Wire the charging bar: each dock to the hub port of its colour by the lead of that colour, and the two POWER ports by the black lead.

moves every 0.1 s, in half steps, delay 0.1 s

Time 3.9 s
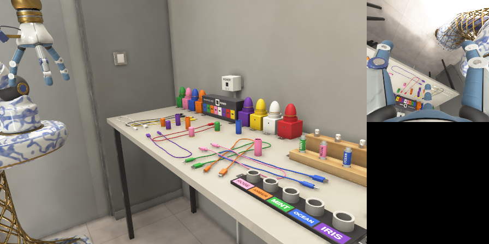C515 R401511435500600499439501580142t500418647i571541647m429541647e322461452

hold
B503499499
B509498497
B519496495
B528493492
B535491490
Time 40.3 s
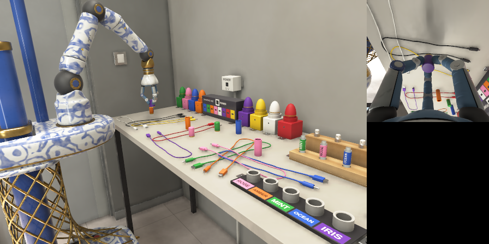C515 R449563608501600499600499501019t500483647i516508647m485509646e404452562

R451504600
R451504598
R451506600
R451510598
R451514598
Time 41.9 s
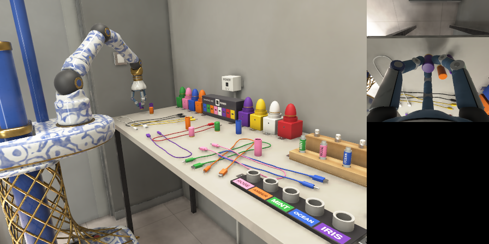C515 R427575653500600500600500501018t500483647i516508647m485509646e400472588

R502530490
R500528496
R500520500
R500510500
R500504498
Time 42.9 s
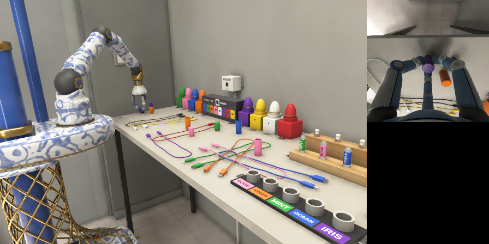C515 R427582651500600500600500501025t500479646i518509646m483510646e401474589

Rt500481498i515509499m485508499
Rt500492501i508505501m491505501
Rt500498503i504503502m495503503
Ri499500501
Rt500503501
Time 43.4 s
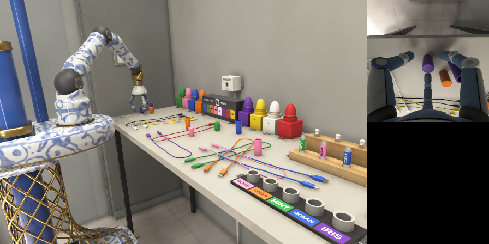C515 R427582651500600500600500501059t500462646i533518646m468519646e401474589

Rm501499500
Rt500501500
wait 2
R500474500
R500444498500498500500
R505414484500494500500
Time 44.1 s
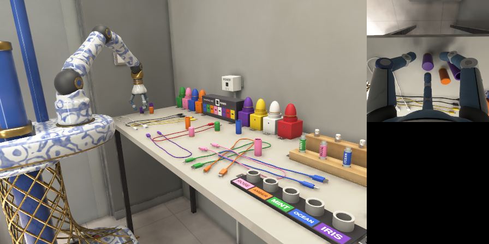C515 R427578651500600500600500501056t500464646i531518646m469518646e401473588

R514404463500490500500
R531426429500488502500
R547464400500488502500
R559488391498488500500
R563494391498486500500
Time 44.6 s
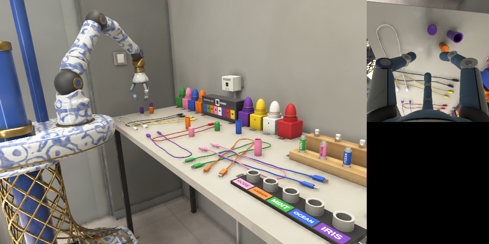C515 R437561631500600501599500512056t500464646i531518646m469518646e402457571

R567494391498486500500
R573494391498484500500
R573494393498484500500
R573496395498484500500
R575496393498484500500
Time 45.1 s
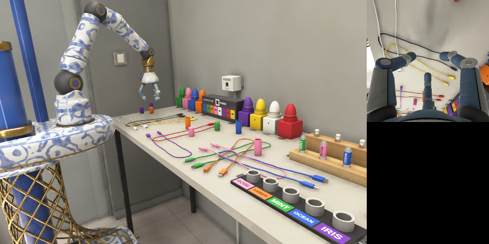C515 R455560603500600500596500526056t500464646i531518646m469518646e408451556

R577494394498484500500
R577494396498484500500
R575496397498486500500
R577496398498486500500
R579494400500486500500e533510476
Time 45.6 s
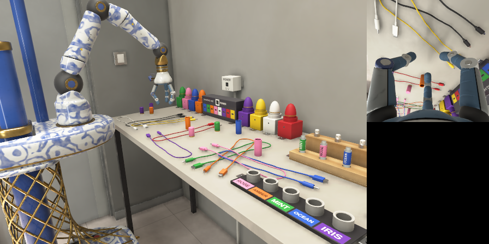C515 R476559576500600500592500540056t500464646i531518646m469518646e416451546

R581494402500486500500e537514476
R583498406498486498500
R580516418498488498500
R573534433498490500500
R546542462
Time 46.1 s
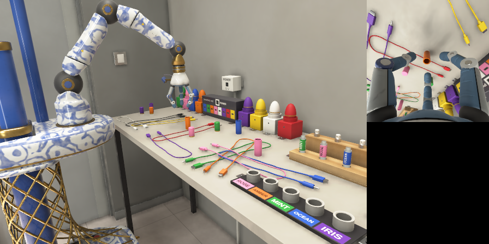C515 R497562553499600500587501550056t500464646i531518646m469518646e429457540

R517542487500498498500
R500530500
R498516502
hold
hold
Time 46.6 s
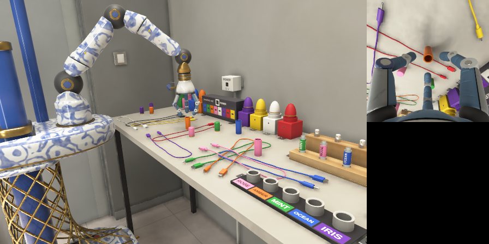C515 R499568551500600500586500551056t500464646i531518646m469518646e433461540

hold
R500500500
R500502500
R502512500
R502522500
R502530500
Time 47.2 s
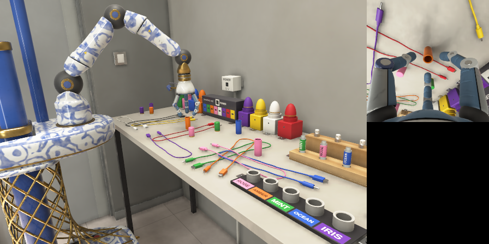C515 R499569551500600500586500551056t500464646i531518646m469518646e433461540

R500532500498498500500
R500528500
R500520500
hold
hold
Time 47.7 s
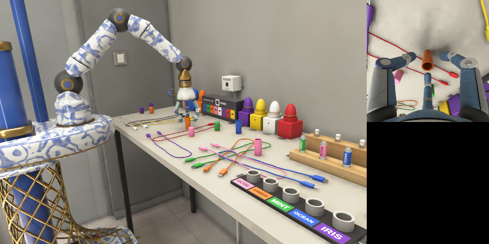C515 R499577551500600499586501551056t500464646i531518646m469518646e436464541

hold
Rt500519501i487493502m513493502
Rt500521500
Ri486492500m515492500
Ri490494498m510494498
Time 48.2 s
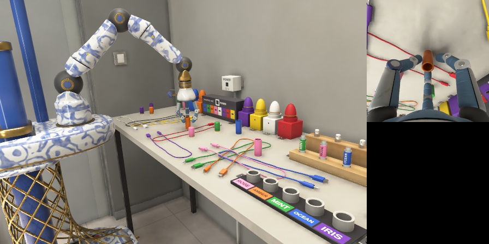C515 R499577551500600499586500551026t500483647i520511648m480511648e436464541

hold
Ri493496498m506496498
Rt500502500i489495497m510495497
Rt500503500i486494496m513494496
Rt500505499i483493494m516494494
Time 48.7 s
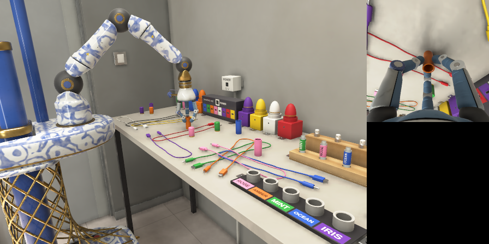C515 R499577551500600499586500551020t500483648i516508648m483508648e436464541

Rt500507497i482493492m518494492
Rt500509496i480493490m520494490
hold
R500496500
R500478500
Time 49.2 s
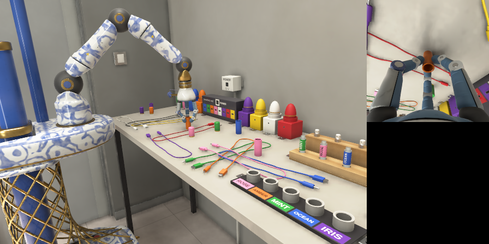C515 R499577551500600499586500551019t500483648i516508649m484508648e436464541

R498454504
R487432521
R474422545
R460438572
R452462590
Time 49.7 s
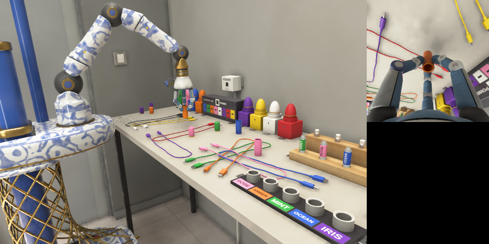C515 R494561560501600499586500552019t500483648i516508649m484508648e427457543

R445480597
R445488599502500500500
R443494599
R445498599
R445498599
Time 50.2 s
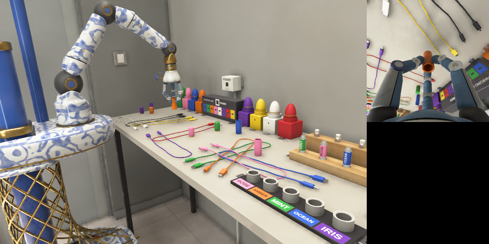C515 R480558586501600499586500551019t500483648i516508649m484508648e418454552

R445500599
R445502599
R443504599
R445504597
R445504597
